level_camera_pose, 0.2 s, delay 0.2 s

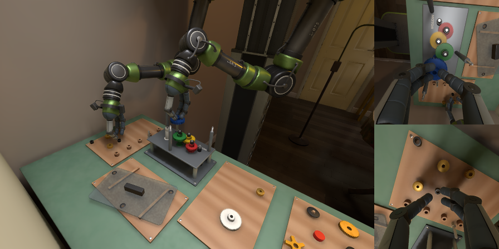R -261 418 571, 0 100 1, 9 -1 100, 15, tips 0 -17 146, 12 15 147, -12 15 146. L -18 292 523, 1 100 1, -62 2 -79, 5, tips 0 10 144, 12 -11 146, -12 -13 146. Base. Camera 459, 3 53 85, 100 -6 0
R435604393500600501509499600015t500500500i500500500m500500500 L495573381501600501438502421005t500500500i500500500m500500500 B500500500

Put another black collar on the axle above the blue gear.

R435610393499600500509500600015 L495576380501600501438502422000t500488494i500509496m500513495
